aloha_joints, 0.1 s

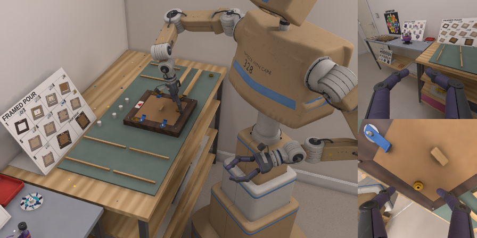R joints 67 65 -91 112 -80 -7 -123, 233 -389 880, -21 4 -98, -18 -98 0, 89, tips 0 -56 146, 0 50 147. L joints -34 27 -27 130 16 -15 95, 331 179 969, 91 -33 -27, -34 -94 0, 34, tips 0 25 146, 0 -25 146. Torso joints 589. Base. Camera 969 905 1937, -40 -69 -61, -87 50 1
[-0.592, 0.468, -0.479, 2.274, 0.285, -0.256, 1.653, 0.27, 0.000, 0.025, 0.146, 0.000, -0.025, 0.146, 1.167, 1.131, -1.583, 1.951, -1.391, -0.127, -2.155, 0.71, 0.000, -0.056, 0.146, 0.000, 0.050, 0.147, 0.589, 0.000, 0.000, 0.000]

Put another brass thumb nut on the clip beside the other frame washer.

[-0.593, 0.468, -0.479, 2.275, 0.285, -0.256, 1.652, 0.27, 0.000, 0.025, 0.146, 0.000, -0.025, 0.146, 1.178, 1.118, -1.633, 1.922, -1.361, -0.124, -2.179, 0.58, 0.000, -0.048, 0.146, 0.000, 0.039, 0.140, 0.589, 0.000, 0.000, 0.000]
